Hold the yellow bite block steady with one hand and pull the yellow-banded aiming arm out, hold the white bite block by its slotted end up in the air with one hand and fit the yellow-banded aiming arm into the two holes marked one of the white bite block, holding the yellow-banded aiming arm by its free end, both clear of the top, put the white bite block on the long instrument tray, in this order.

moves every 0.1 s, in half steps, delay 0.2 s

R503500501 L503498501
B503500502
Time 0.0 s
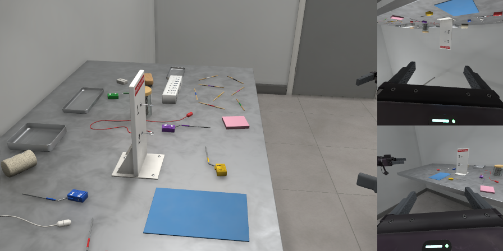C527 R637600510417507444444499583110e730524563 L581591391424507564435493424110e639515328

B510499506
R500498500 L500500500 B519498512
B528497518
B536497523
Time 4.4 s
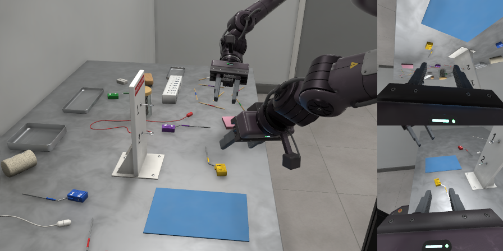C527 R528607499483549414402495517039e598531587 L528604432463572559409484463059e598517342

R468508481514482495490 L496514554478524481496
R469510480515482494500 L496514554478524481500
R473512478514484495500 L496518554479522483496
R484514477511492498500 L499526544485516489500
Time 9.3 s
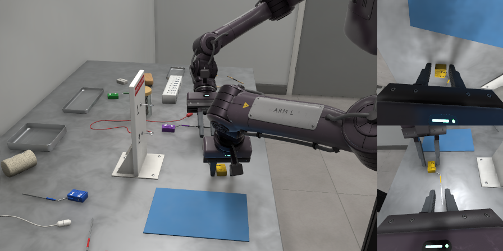C527 R516631490504564423400500495021e575551572 L525640458498591542400500495039e573565372

hold
hold
hold
R502500499 L502500499501500502500
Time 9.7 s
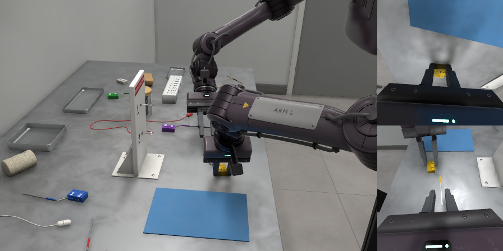C527 R516631490504564423400500495021e575551572 L525640458498591542400500495025e573565372

R502504492 L502498499513500501500
R501510484501500502500 L503498498527500501500
R502514482 L501496497536500502500
R501514484 L499496496533500502500
R503508491 L501496497520500501500
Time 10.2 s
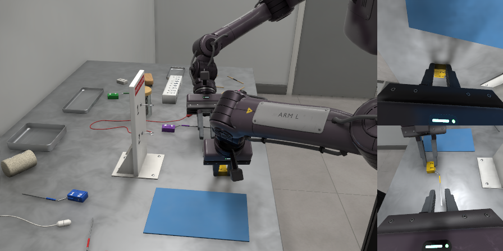C527 R516632488504564424400500495021e574552571 L525640458498586551400500495025e576564369

hold
hold
hold
hold
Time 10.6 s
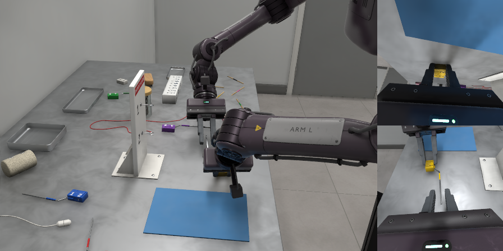C527 R516634485504565424400500495021e573553569 L524640458497577564400500495025e580564366

hold
R501504494
R501508487
R501510484
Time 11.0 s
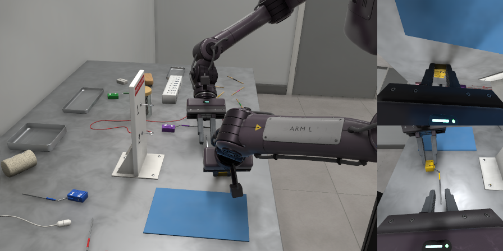C527 R516634486504565424400500495021e573553570 L524640458497577564400500495025e580564366

R501508484497498499500
R502504492
R502500499500500500500
hold
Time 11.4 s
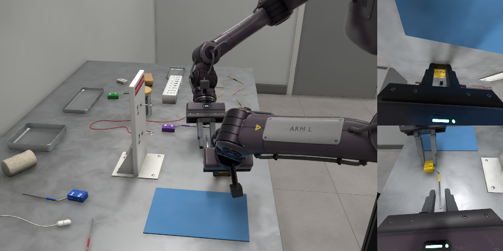C527 R516636483505564423400500494021e572554567 L524640458497577564400500495025e580564366

R503498501500500500479
hold
hold
hold
hold
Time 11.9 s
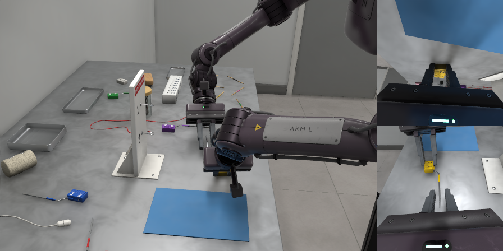C527 R516636483505564423400500494021e572554566 L525640458497577564400500495025e580564366

hold
hold
hold
R494498499501502502500
R487496499499504503500
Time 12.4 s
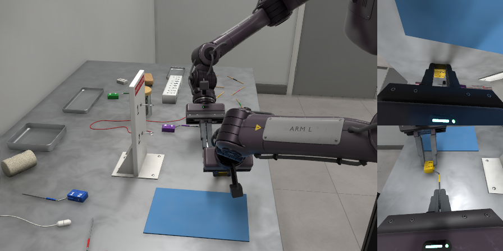C527 R516636483505564423400501494002e572554566 L524640458497577564400500495025e580564366

R483496500501506504500
R480496499 L508500502500502500500
R478496500501508504500
R478496500499510506500
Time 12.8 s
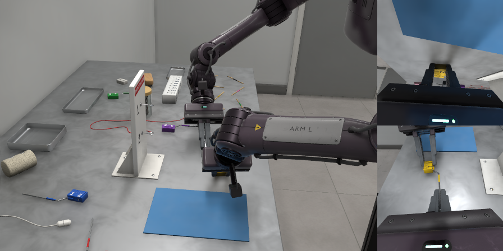C527 R514636482504564423400500494002e571554566 L523640458496577564400500494025e580564366

R496498501
hold
hold
hold
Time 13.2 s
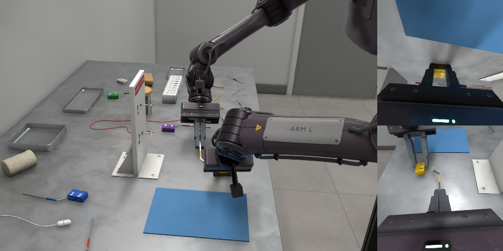C527 R511636482500564423400497498002e571555566 L525640458497577564400500496025e580564366

L501500502488500501500
L501502502477500499500
L502504503473500499500
L501504502473500499515
hold
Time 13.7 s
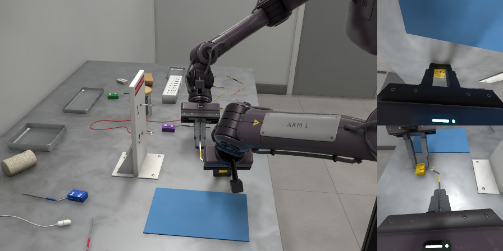C527 R511636482500564423400497498002e571555566 L525640458497582557400500496025e577564367

L503500501494500499500
hold
hold
L500500500
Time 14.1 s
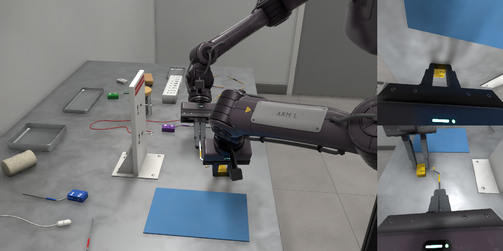C527 R511636482500564423400497498002e571555566 L525641458498588547400500496031e574564370

hold
hold
R501484504 L501472487
R501468512501500502500 L502440474
R504452519504504502500 L505420468
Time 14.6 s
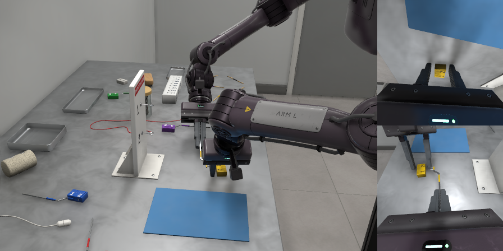C527 R511636482500564423400497498002e571555566 L525641458498589546400500496039e574564370

R506442520504510502500 L506418469501494497500e504474473
R507450517505516504500 L505448482501462480500
R507466510508520504500 L504484495503428462500
R506476505508522504500 L501500502503412454500
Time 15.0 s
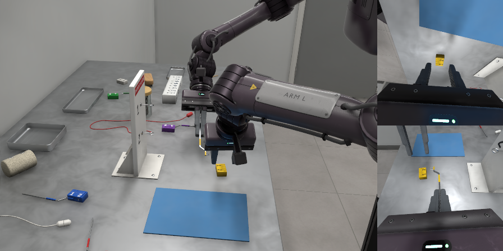C527 R511626486496566425400496502002e575551573 L525625452498588547400501494040e575558363

R505478504508524504500 L498500501502410453500
R507480503511524505500 L502500499503410452500
R507482503511524505500 L503498501503410452500
R508484502509524506500 L504498499502410453500e497504507
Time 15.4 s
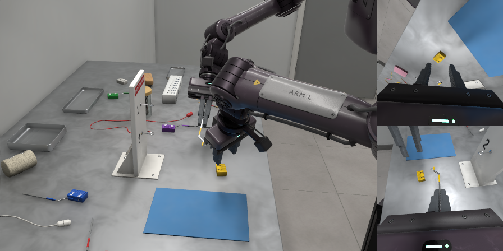C527 R512621487483569430402493516002e582549579 L525623451498588547421527445040e576561365

R508484502509522506500 L502498499502410453500
R507484503511522505500 L500500500502410453500e493498500
R506484501511524505500 L501500502502410453500
R507486503509524506500 L502498499502410453500e499504506
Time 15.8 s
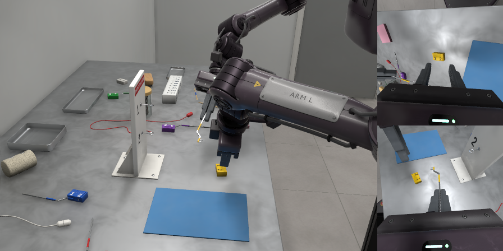C527 R513616488467574441407486535002e587549582 L525623451498588547497547412040e578562366

R508484504509522506500 L503498501502410453500e496498501
R509484503511522505500 L503500501502408453500
R508484502511524505500 L502498499502410453500e494498499
R508484502509524506500 L502498499503410452500
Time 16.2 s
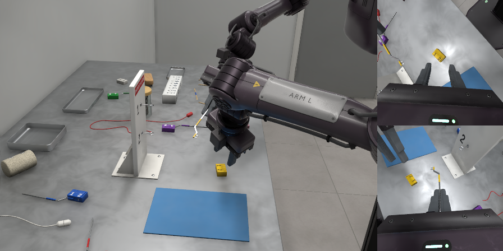C527 R514613489455576454416480550002e589549583 L525623451498589546569535436040e577562366

R508484504511524505500 L500498500502410453500e498502504
R509484506511522505500 L503500501502410453500e496496501
R509484503509522506500 L503500501503410454500
R508486502508518504500 L503498501502410453500e499502503
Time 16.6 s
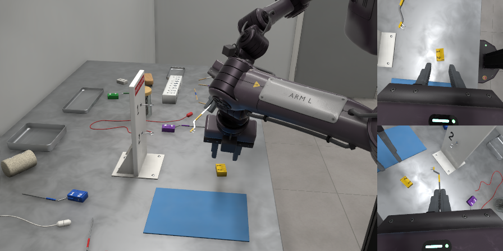C527 R516610490445577469427472563002e588551582 L525623451498589546600503499040e577562366

R507490503507512503500 L503498501501418456500e493496500
R504494502503508501500 L502500499501448473500
R503498501
L501498502502498499500
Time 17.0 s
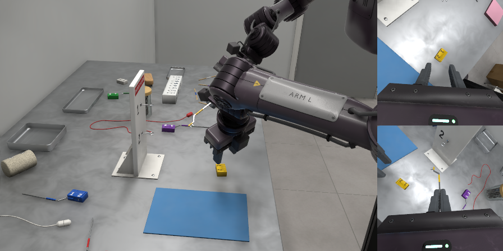C527 R517607490439577482437466570002e587553579 L525623451498589546574470560040e577562366

hold
hold
hold
B503498495
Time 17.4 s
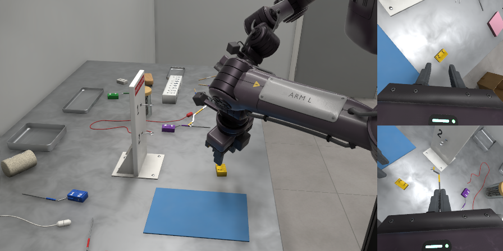C527 R517607490439577483438466571002e587554579 L525623451498588547568467565040e577562366

B508493487
B513488478
B518484469
B523480461
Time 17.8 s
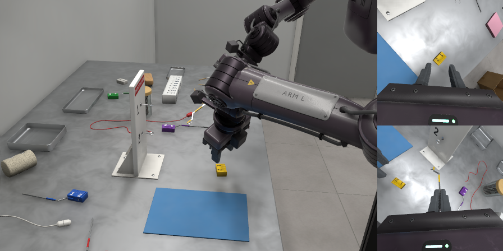C527 R517607493438577484439466572002e588554581 L524623454499588547569467564040e574562368

B527475453
B531471446
B534467440
B537464434
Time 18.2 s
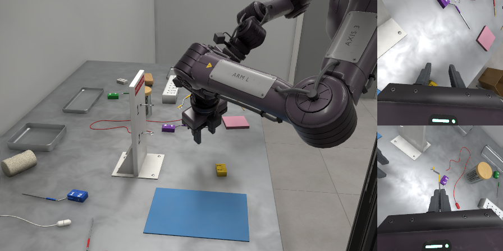C527 R510607521437577493449466579002e593554595 L512624481505588547577467554040e554562385

B539462429
B541460425
B543458423
L504498499 B544457422
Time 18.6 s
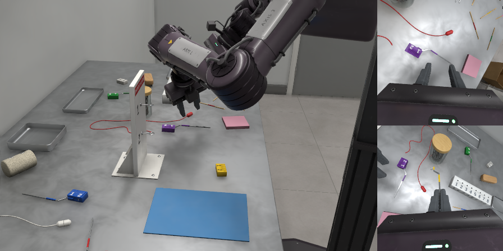C527 R509607557437577504465466587002e605554617 L504623517514588545586467539040e525562420

B544456420
B543457421
B543458423
B542460426
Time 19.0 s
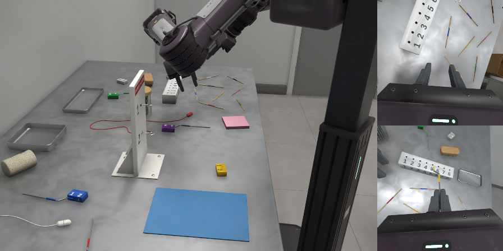C527 R520607611440577521490466594002e626554641 L504624574526588539593467514040e500562468

B540462429
B537464433
B534467439
B531471445
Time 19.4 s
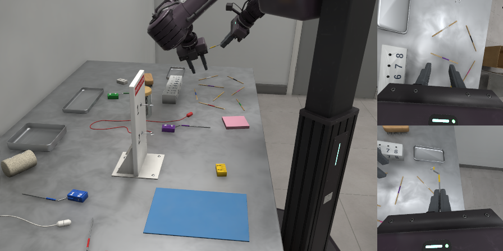C527 R540607652446577534511466594002e650554657 L516623620534588532594467493040e488562518

B527474452
B523479460
B519484468
B514488476
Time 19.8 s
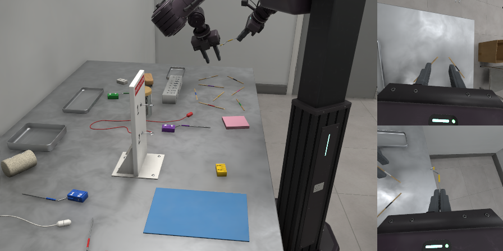C527 R560607678452577542526467591002e671554666 L531623651538588526592467478040e487562557

B508492486
B503497494
hold
hold
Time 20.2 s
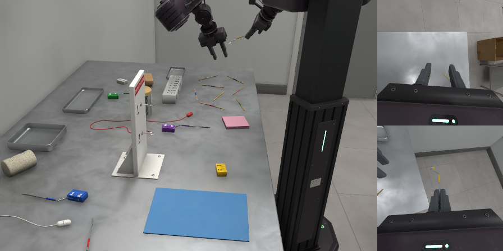C527 R569607688455577545532467589002e680554668 L538624662540589524590467472040e488562574

hold
hold
hold
hold
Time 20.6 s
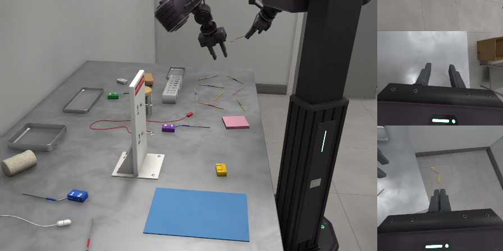C527 R568607687455577546532466589002e680554668 L538623661540588524590467472040e488562574

hold
hold
hold
L480498492498494501500
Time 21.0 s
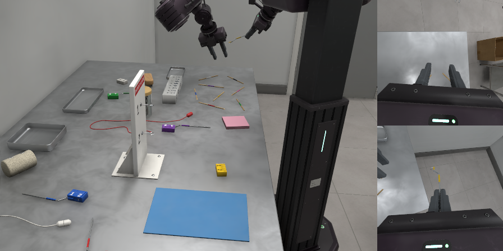C527 R569607687455577545532466589002e680554668 L538623662540588524590467472040e488562574

L455500485495486503500
L431500477491478504500
L414500470489472505500
L407500467489470505500
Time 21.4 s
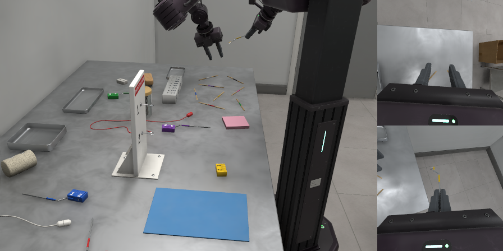C527 R569607687455577545532466589002e680554668 L531624659537590525592468479040e487560572

R499498498 L405498468487468506500
R490498492 L405498468487468506500
R478498486 L405500468487470506500
R465498478499502498500 L407500467486470505500e480464485
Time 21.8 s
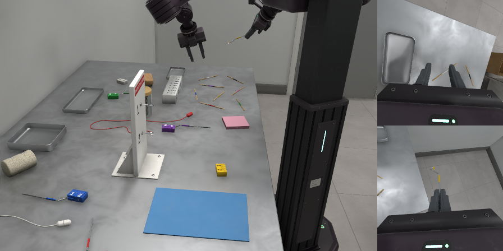C527 R568607687455577545532466589002e680554668 L510623653527593524596471505040e482554564

R454496471 L405498468489470505500e478458489
R449494467499502498500 L404498466489470505500e484466491
R449494467 L406498465487470506500
R449494467497502499500 L407498467487470506500
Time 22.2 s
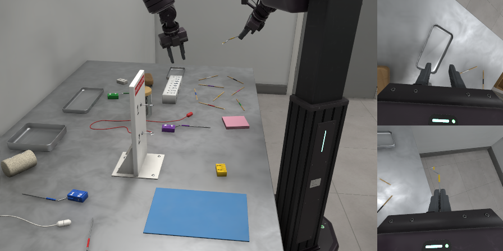C527 R559606682456578545533467589002e671560668 L489624646519596520592476530040e477545560

R451496468 L407498467487468506500
R451496471 L410498467487468506500e490480510
R450496469499502498500 L407498467487470506500e489478515
R450494469 L407498467487470506500
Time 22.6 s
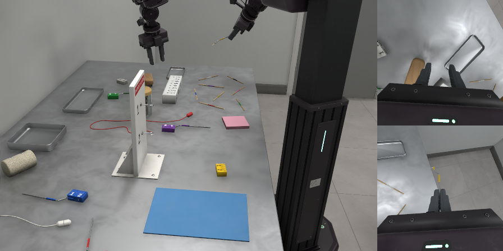C527 R547606675458579545533468589002e656567665 L467624639511598514583483553040e476541558

R451494468498502501500 L409498466487470506500e494492526
R451494468498502501500 L409498466487470506500e496494529
R451494468 L412500468488470508500
R450494469499502498500 L434522475490476507500
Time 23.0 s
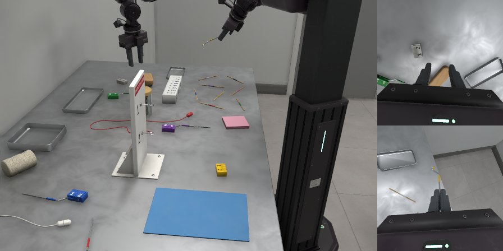C527 R535605668459580544534469588002e643571661 L446624631504600506569493572040e474537562

R451494471 L456542482493484505500
R461496476 L480546489
R476496483498500501500 L498536497498498501500
R490496490 L504518499
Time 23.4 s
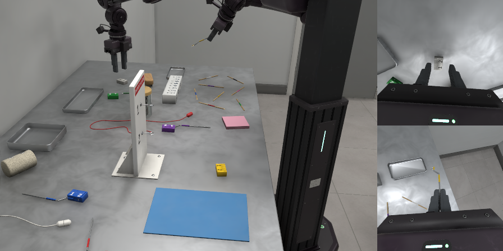C527 R525604662460581544535469588002e629572657 L432629627501600501557499582040e474539569

L504502499
hold
hold
hold
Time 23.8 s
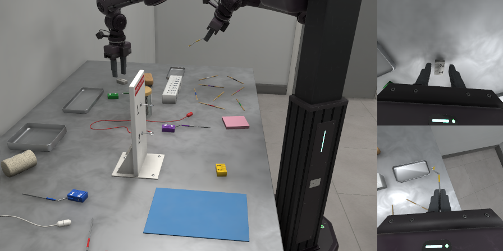C527 R521604660460581543535470589002e626571656 L431634627501600500556500583040e475541571

hold
L504496499
L507496500
hold
hold
